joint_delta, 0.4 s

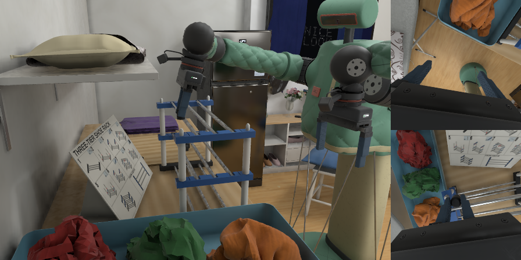R joints 104 -3 -89 67 -92 91 -107, 853 285 368, 26 -1 -97, -5 -100 0, 23. L joints 14 111 -11 123 108 -82 35, 529 562 306, 0 0 -100, 13 -99 0, 110. Torso joints 621. Base. Camera 1060 1151 590, -27 -92 -30, -96 28 -1

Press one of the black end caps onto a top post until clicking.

R500492500490500500498477 L501500499499500500499500 B500500500
